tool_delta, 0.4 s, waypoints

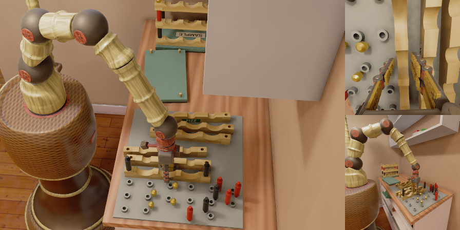R -29 1445 953, 0 100 -1, 10 1 99, 42. Base. Camera 1484, 0 76 65, 100 1 0

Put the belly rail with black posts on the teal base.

R500501505499500500458 B500500500
